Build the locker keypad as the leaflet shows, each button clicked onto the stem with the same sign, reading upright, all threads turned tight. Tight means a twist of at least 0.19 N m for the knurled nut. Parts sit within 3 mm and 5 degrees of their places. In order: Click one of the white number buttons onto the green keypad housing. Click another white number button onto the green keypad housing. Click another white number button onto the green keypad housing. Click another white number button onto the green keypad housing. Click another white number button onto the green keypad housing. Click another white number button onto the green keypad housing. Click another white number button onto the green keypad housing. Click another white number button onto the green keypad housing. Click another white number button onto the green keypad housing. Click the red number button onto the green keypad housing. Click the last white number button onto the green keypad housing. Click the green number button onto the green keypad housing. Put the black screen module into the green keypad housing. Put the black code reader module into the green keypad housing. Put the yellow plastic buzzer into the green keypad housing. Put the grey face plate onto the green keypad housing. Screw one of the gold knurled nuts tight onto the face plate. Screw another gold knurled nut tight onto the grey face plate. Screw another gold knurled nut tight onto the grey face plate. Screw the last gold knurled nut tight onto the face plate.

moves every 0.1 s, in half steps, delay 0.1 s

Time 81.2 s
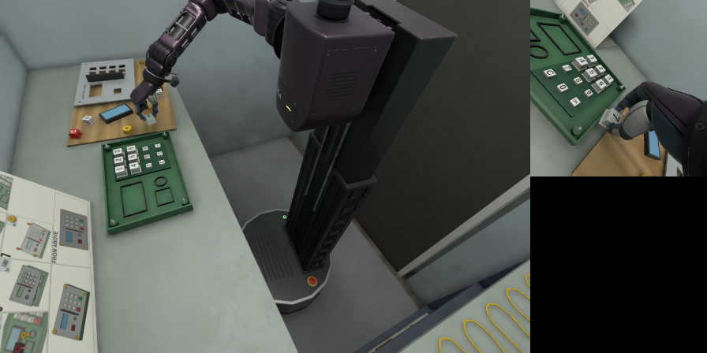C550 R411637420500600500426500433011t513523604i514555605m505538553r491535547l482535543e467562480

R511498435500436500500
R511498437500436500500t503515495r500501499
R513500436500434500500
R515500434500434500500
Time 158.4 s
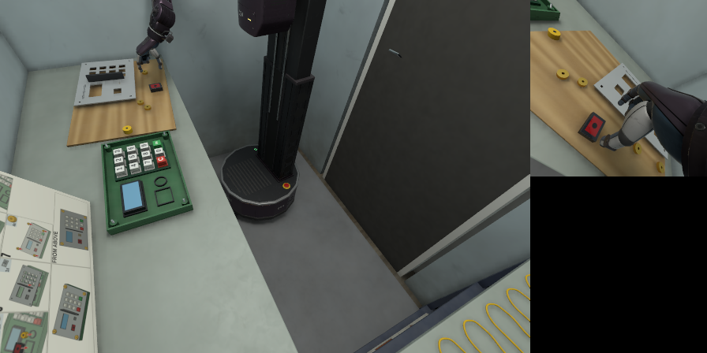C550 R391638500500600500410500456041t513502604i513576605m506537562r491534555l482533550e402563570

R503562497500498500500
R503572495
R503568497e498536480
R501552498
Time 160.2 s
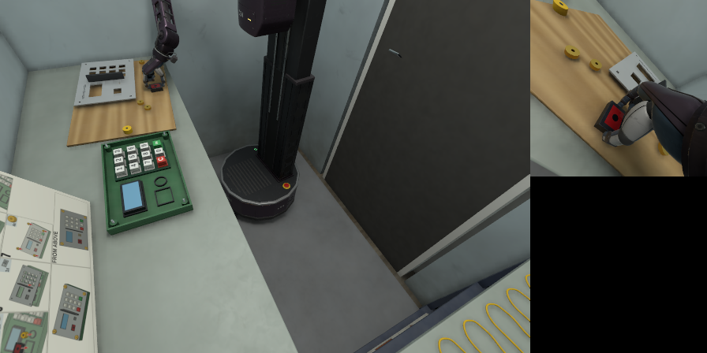C550 R391656499500600500411500455031t512509604i513568605m506537562r491534555l482533550e402573565

Rt501515499i501485498
R501484498t501517498i502484498m500500497l501500498
R501460498i501484498m500500497r500500498l500500498
R504428493500494500500r500500498
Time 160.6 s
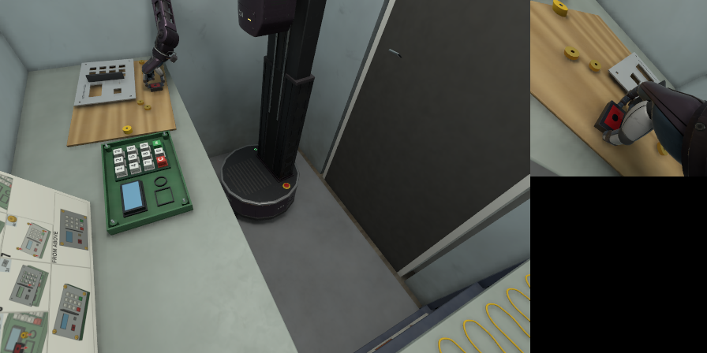C550 R391653499500600500411500455029t513510604i513567605m506537558r492534552l482533547e402572566

R509404481500488500500m500500497r500500498l500500498e497440511
R515412458500474500500
R521446434502460499500m500500497r500500498l500501498
R524478416502448499500
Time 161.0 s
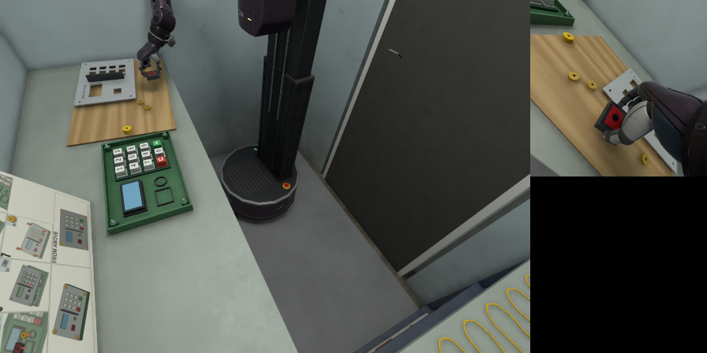C550 R393638492500600500419500442029t513510604i513567605m506537555r492534550l482533545e400562565

R527494410500442500500
R529498409498442501500m500501499r500501498l500501498e489484432
R529498411498442501500
R529498409500442500500
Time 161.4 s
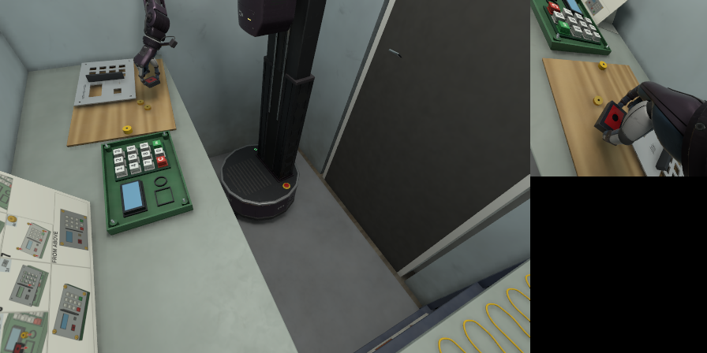C550 R398637475500600500446500416030t513510604i513567605m506537553r492535548l482535543e398559552

R529500411500442500500e501484421
R529498409500442500500t500516498m500500499r500501499e505488420
R529500411500442500500e511488412
R526496420498450501500e515480413
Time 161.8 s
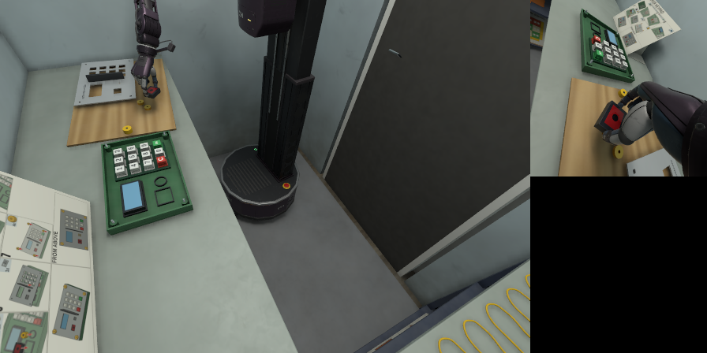C550 R403637457500600501483501401030t512510604i513567605m506538553r492535547l482535543e399556535

R520498438498462501500e516482431
R514496461498476501500e511492457
R508498483500488500500e505498482
R503498497
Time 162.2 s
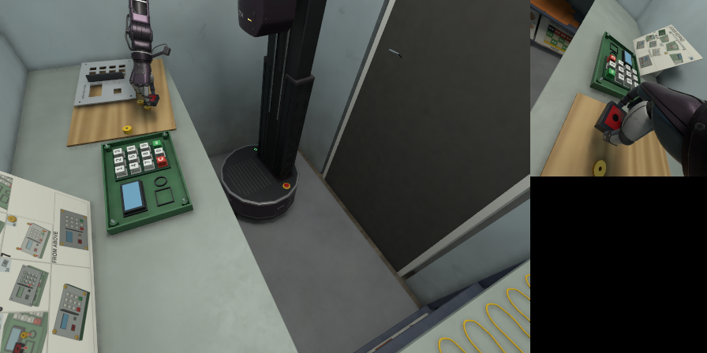C550 R406637448500600500502500400030t512510604i513567605m506538552r492536547l482535543e401553525

hold
hold
B501501501
B506504507
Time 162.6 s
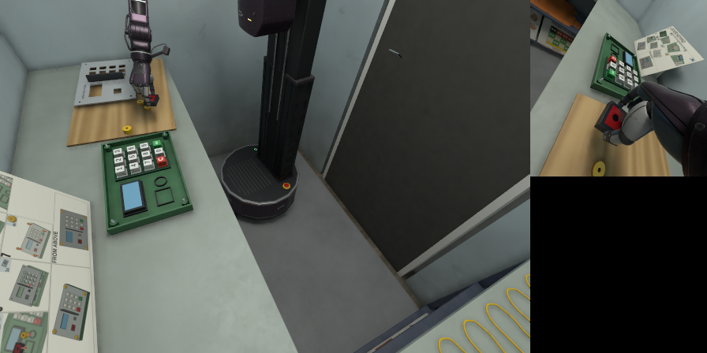C550 R405637449500600500502500400030t512510604i513567605m506538552r492536547l482535543e401553525

B515512519
B526521534
B535530547
B543537557
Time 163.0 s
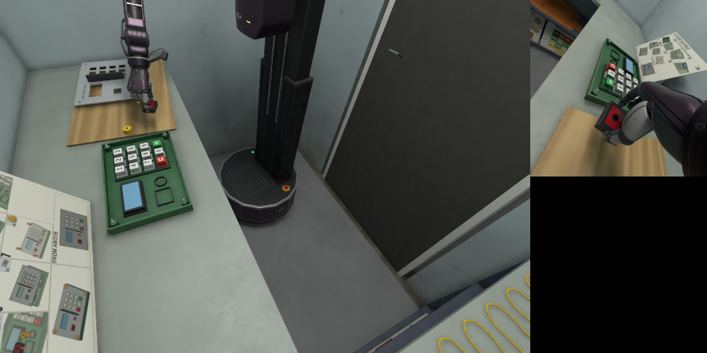C550 R409637429500600500511500401030t512510604i513567605m506538552r492536547l482535543e398553504

B548541563
B549542565
B549542565
B544538559
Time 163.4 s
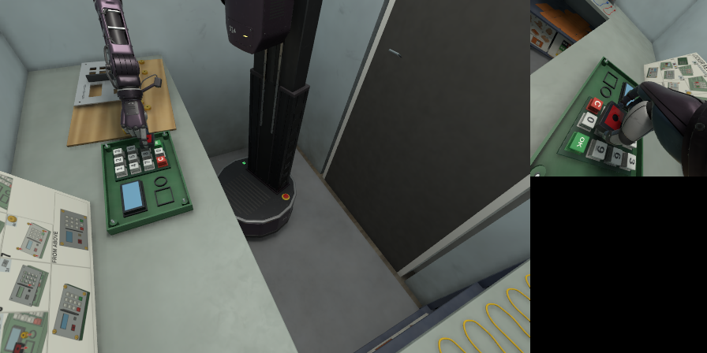C550 R421637385500600501528500404030t512510604i513567605m506538552r492536547l482535543e397553458

B539533552
R503498503 B530525540
B521517527
B510508513
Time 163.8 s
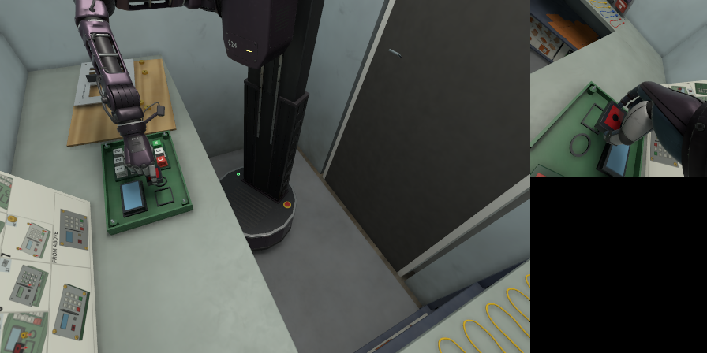C550 R433637358500600501540501408030t512510604i513567605m506538552r492536547l482535543e400553428

hold
hold
hold
hold
